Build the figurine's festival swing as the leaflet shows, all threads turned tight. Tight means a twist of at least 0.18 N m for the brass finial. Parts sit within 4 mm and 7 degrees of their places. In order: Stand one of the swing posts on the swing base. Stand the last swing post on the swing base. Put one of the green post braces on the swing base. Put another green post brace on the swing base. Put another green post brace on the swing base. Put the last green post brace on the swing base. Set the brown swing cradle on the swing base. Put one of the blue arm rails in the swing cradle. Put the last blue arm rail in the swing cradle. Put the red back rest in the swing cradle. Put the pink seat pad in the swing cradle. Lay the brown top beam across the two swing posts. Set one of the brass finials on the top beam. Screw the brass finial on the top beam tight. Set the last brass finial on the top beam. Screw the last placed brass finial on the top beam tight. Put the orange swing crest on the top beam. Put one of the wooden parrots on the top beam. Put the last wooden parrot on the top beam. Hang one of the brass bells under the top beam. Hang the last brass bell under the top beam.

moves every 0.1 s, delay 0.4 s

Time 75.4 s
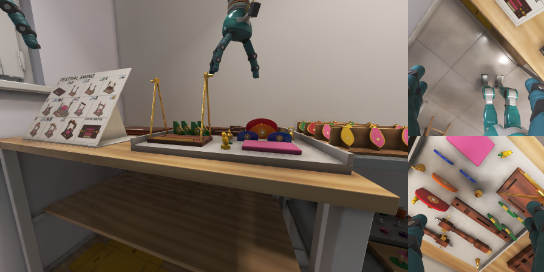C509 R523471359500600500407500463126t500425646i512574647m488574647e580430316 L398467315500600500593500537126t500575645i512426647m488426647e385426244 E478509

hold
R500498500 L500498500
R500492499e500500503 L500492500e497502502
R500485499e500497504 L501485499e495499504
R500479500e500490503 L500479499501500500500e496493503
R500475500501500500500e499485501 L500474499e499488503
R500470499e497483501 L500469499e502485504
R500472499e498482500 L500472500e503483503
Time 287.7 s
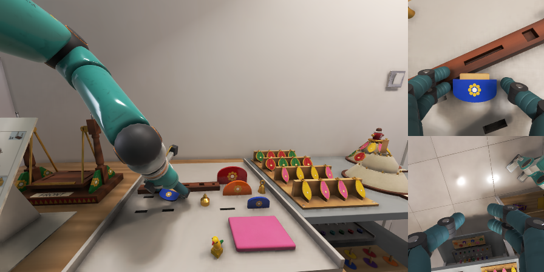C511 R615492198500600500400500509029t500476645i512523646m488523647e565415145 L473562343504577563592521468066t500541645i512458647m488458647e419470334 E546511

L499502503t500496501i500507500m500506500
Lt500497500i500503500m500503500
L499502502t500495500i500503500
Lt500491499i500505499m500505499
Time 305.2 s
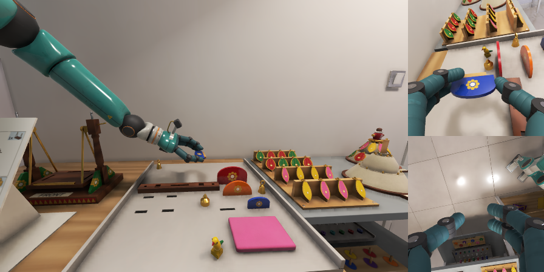C511 R615492198500600500400500509029t500476645i512523646m488523647e565415145 L493542370585546525512529405046t500532645i512477645m488461647e402461324 E546511

L492496509501495509500
L492496508500496509500
L491496507500496508500
L491496504499497508500
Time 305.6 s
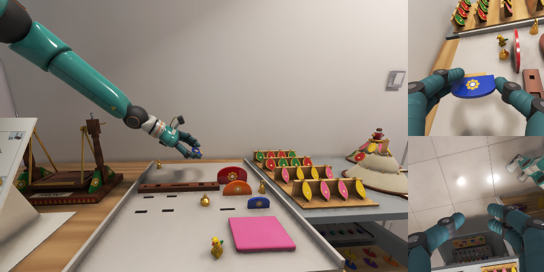C511 R615492198500600500400500509029t500476645i512523646m488523647e565415145 L490541376575556534516534407046t500532645i512477645m488461647e400459323 E546511

L491496502498497509500
L491496500497498509500
L491496498497499508500
L491495496496499508500
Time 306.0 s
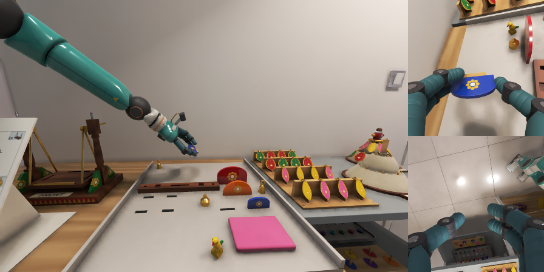C511 R615492198500600500400500509029t500476645i512523646m488523647e565415145 L486539379565565539518536409046t500532645i512477645m488461647e399458321 E546511

L492495495496500508500
L495497497
hold
L500500500
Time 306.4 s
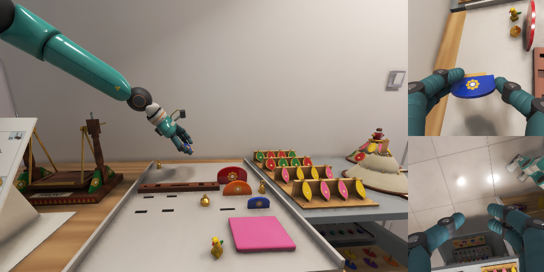C511 R615492198500600500400500509029t500476645i512523646m488523647e565415145 L482538379556574537515535408046t500532645i512477645m488461647e397456320 E546511

hold
L499499500
L493493502499500502500
L486486505499500504500
L476477507498500507500
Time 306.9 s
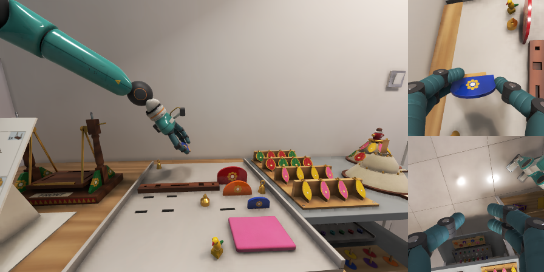C511 R615492198500600500400500509029t500476645i512523646m488523647e565415145 L480537378551578535513533407046t500532645i512477645m488461647e396455319 E546511

L468471509497500509500
L464465510496501510500
L462464511496501511500
L461464511496501511500
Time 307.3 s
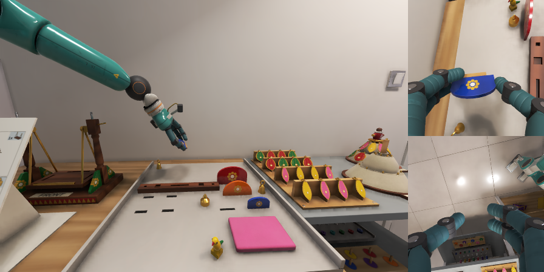C511 R615492198500600500400500509029t500476645i512523646m488523647e565415145 L476533379548581534512532406046t500532645i512477645m488461647e394455317 E546511

L461464511497500511500
L461464512497500511500
L461464512496500512500
L461464512496501512500
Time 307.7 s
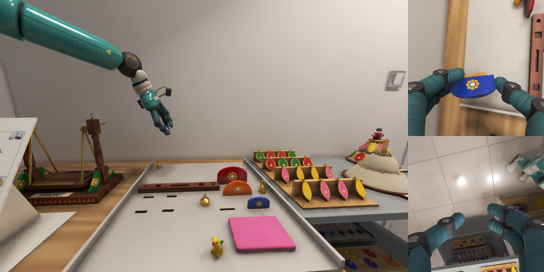C511 R615492198500600500400500509029t500476645i512523646m488523647e565415145 L460518383536589529507529405046t500532645i512477645m488461647e389453312 E546511

L461465511496501512500
L460466509496500512500
L459470506496500513500
L457482496496501514500
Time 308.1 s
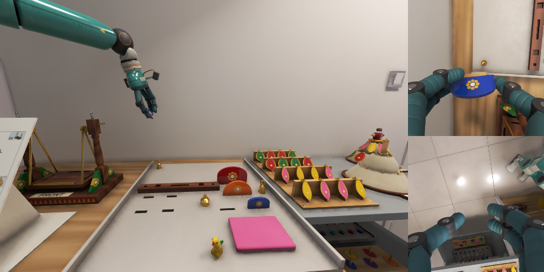C511 R615492198500600500400500509029t500476645i512523646m488523647e565415145 L443503388521595524502524403046t500532645i512477645m488461647e389452311 E546511

L456497484495501514500
L459512474495500513500
L465523468495501512500
L469528465495501512500
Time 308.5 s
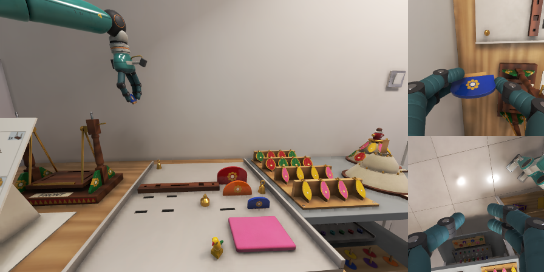C511 R615492198500600500400500509029t500476645i512523646m488523647e565415145 L425489391504598518497519402046t500532645i512477645m488461647e392451314 E546511

L471529465495500511500
L470529465495500510500e482502476
L470528466495501510500e483503476
L470528466495501510500e486501477
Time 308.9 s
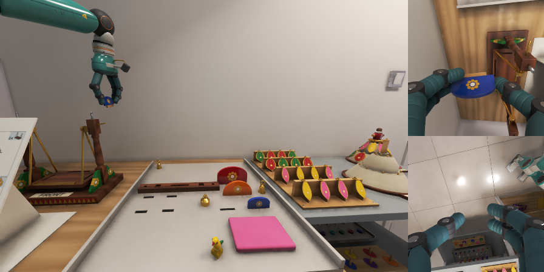C511 R615492198500600500400500509029t500476645i512523646m488523647e565415145 L408495379486598511493511401046t500532645i512477645m488461647e385452307 E546511

L470528465494500510500e488499477
L472527467495500510500e490498480
L475524471496500509500e492497482
L481518478497500506500e495497487
